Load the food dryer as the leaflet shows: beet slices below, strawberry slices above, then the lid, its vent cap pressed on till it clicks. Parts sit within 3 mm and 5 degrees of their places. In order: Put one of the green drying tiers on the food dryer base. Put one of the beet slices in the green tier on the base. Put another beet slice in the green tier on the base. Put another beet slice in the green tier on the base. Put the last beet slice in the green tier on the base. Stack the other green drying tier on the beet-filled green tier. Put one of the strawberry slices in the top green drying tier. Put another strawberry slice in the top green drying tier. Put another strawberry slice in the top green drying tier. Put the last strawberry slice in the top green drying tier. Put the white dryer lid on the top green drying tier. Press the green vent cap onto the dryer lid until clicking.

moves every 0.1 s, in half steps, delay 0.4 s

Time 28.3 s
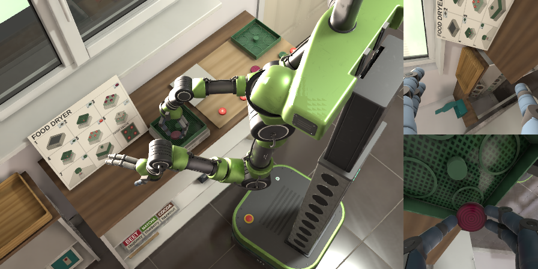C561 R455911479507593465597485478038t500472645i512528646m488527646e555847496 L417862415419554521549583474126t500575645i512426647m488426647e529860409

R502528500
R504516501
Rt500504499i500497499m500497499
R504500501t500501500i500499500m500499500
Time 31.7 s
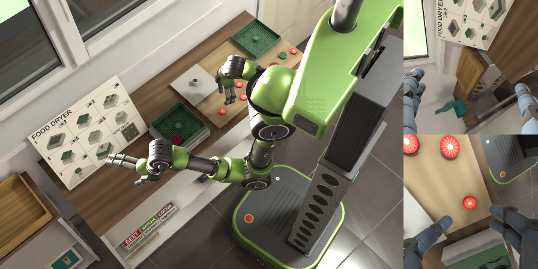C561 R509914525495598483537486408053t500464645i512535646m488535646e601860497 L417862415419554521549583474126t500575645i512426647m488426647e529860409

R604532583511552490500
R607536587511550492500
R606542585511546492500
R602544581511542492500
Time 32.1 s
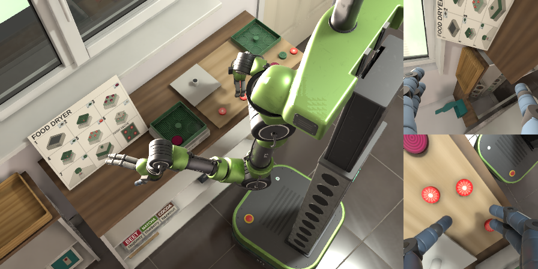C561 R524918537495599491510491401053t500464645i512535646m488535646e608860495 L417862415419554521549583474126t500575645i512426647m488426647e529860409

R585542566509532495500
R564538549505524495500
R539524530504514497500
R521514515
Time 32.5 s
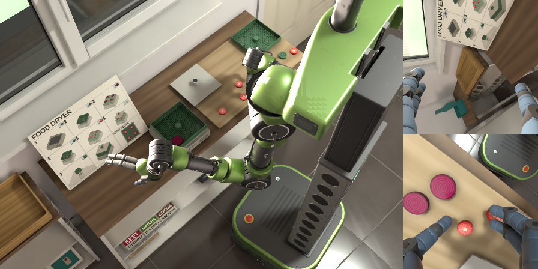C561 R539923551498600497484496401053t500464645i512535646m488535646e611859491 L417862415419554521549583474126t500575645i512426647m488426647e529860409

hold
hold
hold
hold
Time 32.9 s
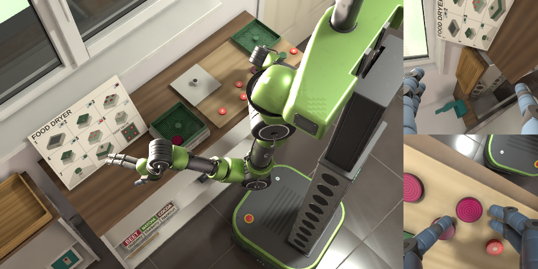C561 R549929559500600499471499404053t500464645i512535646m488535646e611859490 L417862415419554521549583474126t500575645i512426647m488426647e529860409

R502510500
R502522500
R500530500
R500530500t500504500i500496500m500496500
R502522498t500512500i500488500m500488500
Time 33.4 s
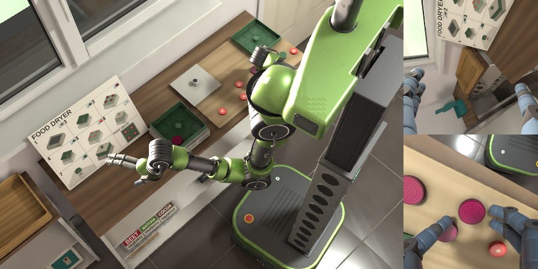C561 R550929559500600500470500405053t500464645i512535646m488535646e611859489 L417862415419554521549583474126t500575645i512426647m488426647e529860409

Rt500503500i500498500m500498500
R502506498t500502500i500498500m500498500
Rt500502500i500499500m500499500
Rt500506499i500495500m500495500
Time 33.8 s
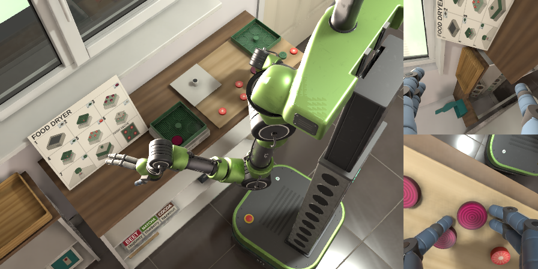C561 R549934559500600500470500405050t500466645i512533646m488533646e611859490 L417862415419554521549583474126t500575645i512426647m488426647e529860409

R502500500i500495499m500495499
R500488498
R495474497t500505499i500495499m500495499
R477458485
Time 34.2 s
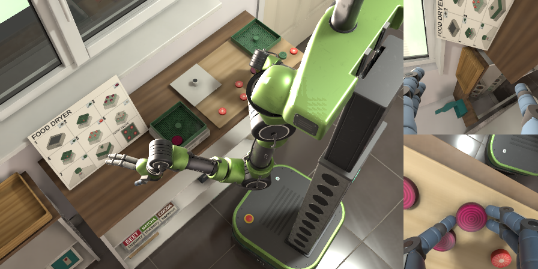C561 R549935559500600500470500405041t500471646i512529646m488529646e610859490 L417862415419554521549583474126t500575645i512426647m488426647e529860409

R457448472500498502500
R431444458501496504500
R411446445499494506500
R393450438499494508500
R382454431498492510500
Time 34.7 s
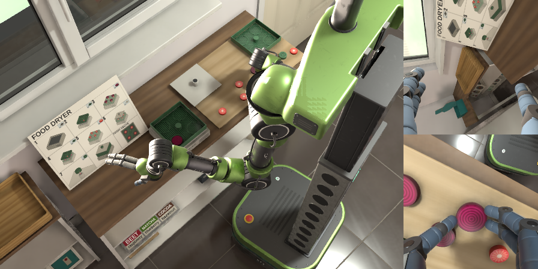C561 R548932558500600500470500405039t500472645i512528646m488528646e611859490 L417862415419554521549583474126t500575645i512426647m488426647e529860409

R378458428498492512500
R375460424498492512500
R373464425498492512500
R373466423498490512500
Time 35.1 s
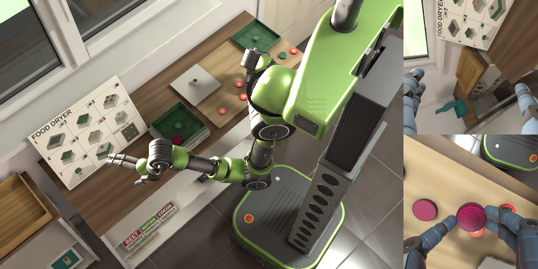C561 R536924551498600500473500404039t500472645i512527646m488527646e608860493 L417862415419554521549583474126t500575645i512426647m488426647e529860409

R373470423498490512500
R373470423498490514500
R373474423498490514500
R373476423498490514500
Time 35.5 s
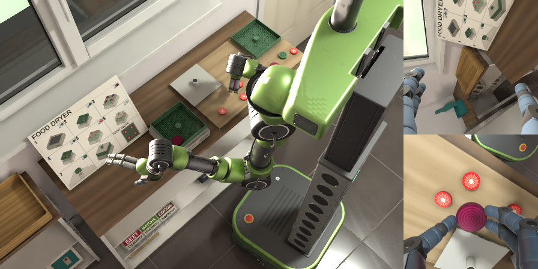C561 R517917540492600500477498403039t500472645i512527646m488527646e600860498 L417862415419554521549583474126t500575645i512426647m488426647e529860409

R373478423498490512500
R371478425498490512500
R371480425498492512500
R371484423498492514500
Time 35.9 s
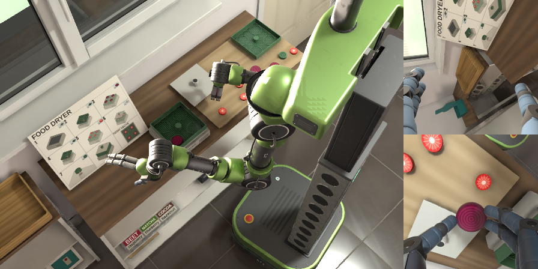C561 R497913528485599499482496402039t500472645i512527646m488527646e587859499 L417862415419554521549583474126t500575645i512426647m488426647e529860409

R371488423498492512500
R373492423498492512500
R377498426498492510500
R386504431498494510500
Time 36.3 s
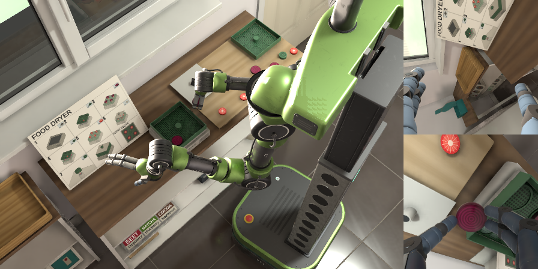C561 R476910516479598497487495401039t500472645i512527646m488527646e572855498 L417862415419554521549583474126t500575645i512426647m488426647e529860409

R409510445499494508500
R433514458
R462510476
hold
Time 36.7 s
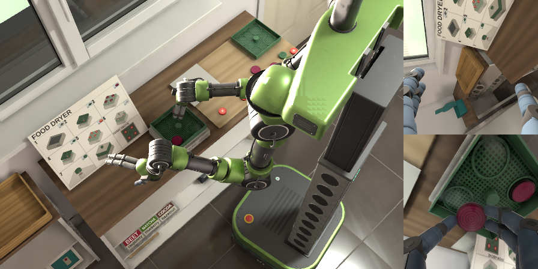C561 R456909504473596496492493401039t500472645i512527646m488527646e556848494 L417862415419554521549583474126t500575645i512426647m488426647e529860409

hold
hold
hold
hold
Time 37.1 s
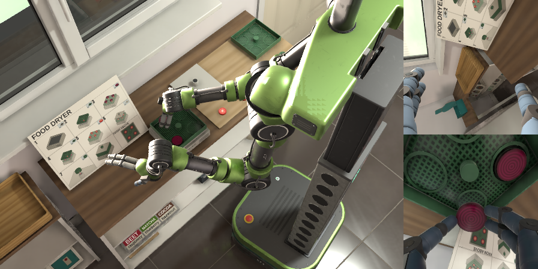C561 R443911496470595495494493400039t500472645i512527646m488527646e543839491 L417862415419554521549583474126t500575645i512426647m488426647e529860409

R502514500
R500528500
R502542500
R502544500
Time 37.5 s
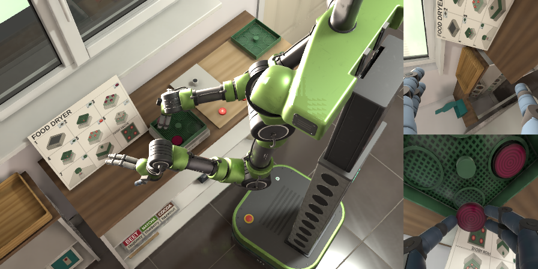C561 R442911495470595494495492400039t500472645i512527646m488527646e542838490 L417862415419554521549583474126t500575645i512426647m488426647e529860409

R502538500
R502526500
R504514501
Rt500504499i500497500m500498500
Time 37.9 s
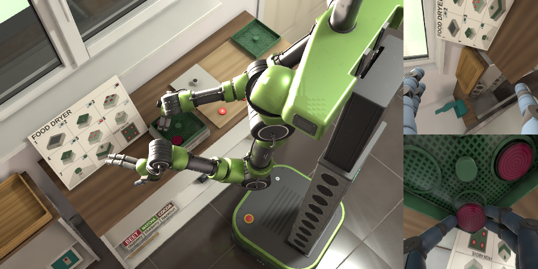C561 R442916495470595494495493400039t500472645i512527646m488527646e541837490 L417862415419554521549583474126t500575645i512426647m488426647e529860409

Rt500501500i500499500m500499500
Rt500499500i500501500m500501500
Rt500498500i500502500m500502500
R502496500t500497500i500503500m500503500
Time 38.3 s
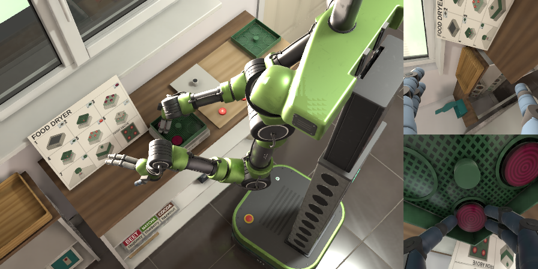C561 R442920495470595494495492400039t500472645i512527646m488527646e538835490 L417862415419554521549583474126t500575645i512426647m488426647e529860409

hold
hold
Rt500499500
hold
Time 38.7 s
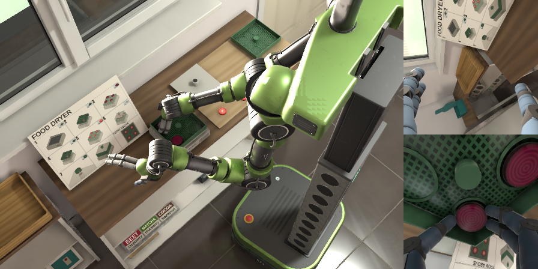C561 R442921495470595494495492400042t500470645i512529647m488529647e538835490 L417862415419554521549583474126t500575645i512426647m488426647e529860409

Rm500501500
hold
R504490501
R507472503
R523456515t500496500i500504500m500505500
R546444533500498498500m500504500
R577450555501496496500
R600462574501492494500
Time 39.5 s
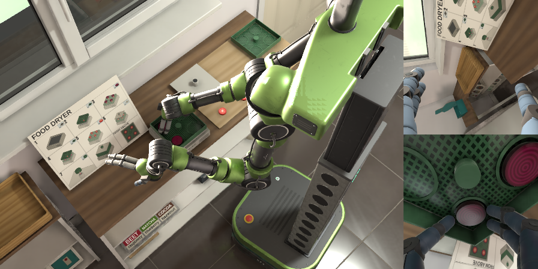C561 R442920495470595494495492400046t500468645i512531647m488531646e538835490 L417862415419554521549583474126t500575645i512426647m488426647e529860409

R616480583503492491500
R621494591503490491500
R624504592502490490500
R626512592504490489500
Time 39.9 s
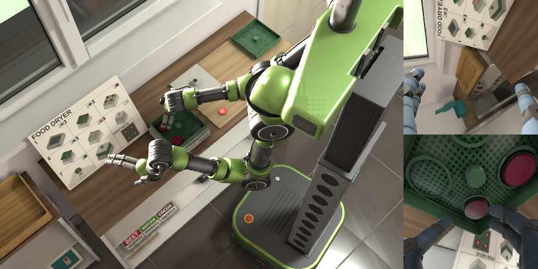C561 R447913499471595494495493400053t500465645i512534646m488534646e547842492 L417862415419554521549583474126t500575645i512426647m488426647e529860409

R625518590504490489500
R623522590504490489500
R623524590504490489500
R623526590504490487500
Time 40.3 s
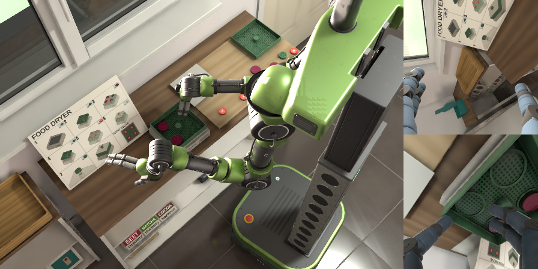C561 R464911513475597494500494400053t500464645i512535646m488535646e565852497 L417862415419554521549583474126t500575645i512426647m488426647e529860409

R623528590506488487500
R621528591506488487500
R621530591504488489500
R621530589504490489500
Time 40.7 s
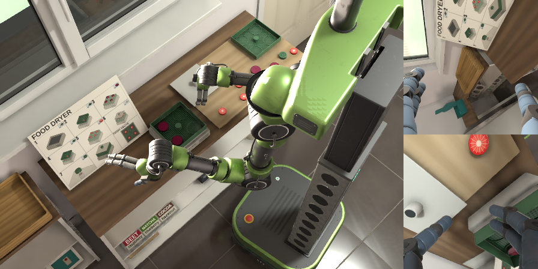C561 R483914527481598495505496400053t500464645i512535646m488535646e580857500 L417862415419554521549583474126t500575645i512426647m488426647e529860409

R621530589504490489500
R621530589506490489500
R621530589504490489500
R621532589504492489500
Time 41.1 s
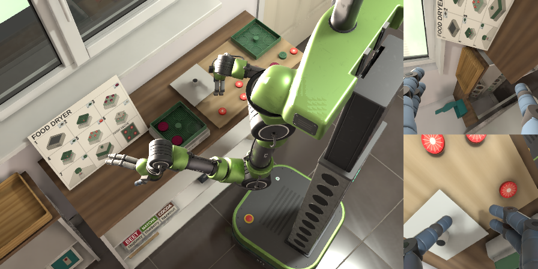C561 R502919541488599496511497401053t500464645i512535646m488535646e593859500 L417862415419554521549583474126t500575645i512426647m488426647e529860409

R619530587505492491500
R614526584505492491500
R602522573505494493500
R584516560
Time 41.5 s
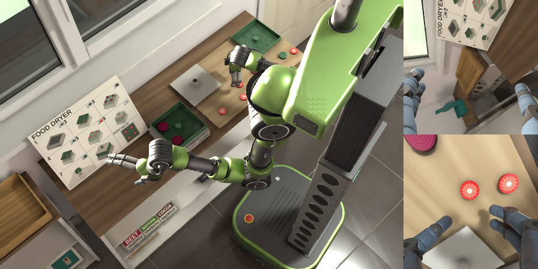C561 R520923556494600497517499401053t500464645i512535646m488535646e601860497 L417862415419554521549583474126t500575645i512426647m488426647e529860409

R559510541504498497500
hold
R516502510
R507500503
